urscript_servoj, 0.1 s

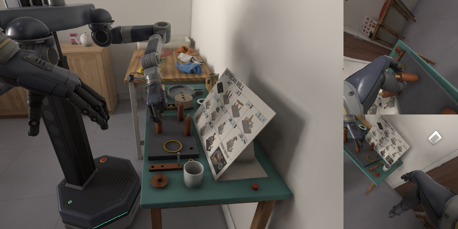R joints 75 89 -42 61 94 -107 -45, 440 -509 1094, 0 0 -100, 82 57 0, 96, tips 15 -12 123, 21 106 124, 4 106 125, -13 107 122, -28 104 102. L joints 19 90 -104 98 69 -40 4, 456 -65 848, 27 6 -96, -17 99 1, 23, tips 15 -28 124, 23 -66 125, 6 -66 126, -10 -43 56, -22 -42 51. Torso joints 501. Base. Camera 707 -766 1301, -23 83 -51, 97 26 -1
servoj([1.3108, 1.5571, -0.7278, 1.0577, 1.6337, -1.8639, -0.7768]) # right
rq_move(0) # right
set_thumb([0.015, -0.012, 0.123]) # right
set_index([0.021, 0.106, 0.124]) # right
set_middle([0.004, 0.106, 0.125]) # right
set_ring([-0.013, 0.107, 0.122]) # right
set_little([-0.028, 0.104, 0.102]) # right
servoj([0.3379, 1.5658, -1.8134, 1.7095, 1.2042, -0.7017, 0.0639]) # left
rq_move(195) # left
set_thumb([0.015, -0.028, 0.124]) # left
set_index([0.023, -0.066, 0.125]) # left
set_middle([0.006, -0.066, 0.126]) # left
set_ring([-0.010, -0.043, 0.056]) # left
set_little([-0.022, -0.042, 0.051]) # left
set_torso([0.501])
set_base([0.000, 0.000, 0.0000])

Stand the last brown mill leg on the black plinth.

servoj([1.3103, 1.5582, -0.7279, 1.0575, 1.6338, -1.8639, -0.7760]) # right
servoj([0.3741, 1.5374, -1.7856, 1.6254, 1.5675, -0.6690, -0.5109]) # left
rq_move(234) # left
set_thumb([0.015, -0.043, 0.120]) # left
set_index([0.023, -0.058, 0.123]) # left
set_middle([0.006, -0.059, 0.123]) # left
set_ring([-0.010, -0.042, 0.056]) # left
set_little([-0.021, -0.042, 0.051]) # left
set_base([0.000, 0.000, 0.0001])
